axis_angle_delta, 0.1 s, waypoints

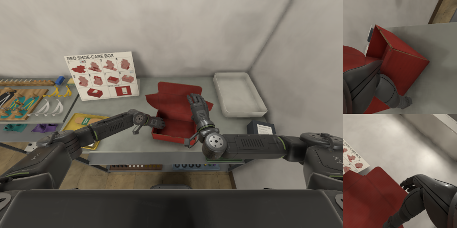R 448 -86 279, 74 11 -66, 64 18 74, 81, tips 13 -10 103, 18 89 104, 3 90 105, -11 90 102, -23 86 86. L 497 89 19, 39 3 -92, 15 98 9, 45, tips 13 -8 104, 17 -66 105, 3 -67 105, -10 -63 102, -23 -64 92. Base. Head 0 56. Camera 122 -1 713, 56 0 -83, 0 -100 0

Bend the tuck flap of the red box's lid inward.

right position: 3.1 0.5 1.9; rotation: 0.29 0.00 -0.96 4.6; thumb: 0.0 -0.1 0.0; index: 0.0 0.0 0.0; ring: 0.0 0.0 0.0; little: 0.0 0.0 0.0
left position: 0.1 0.2 -0.6; rotation: 0.97 -0.04 0.25 0.4; thumb: 0.0 0.0 0.0; index: 0.1 -0.2 0.1; middle: 0.0 0.1 0.0; ring: 0.0 0.0 0.0; little: 0.0 0.0 0.0
base: 0.0 0.0 0.0
head: 0.1 -0.1
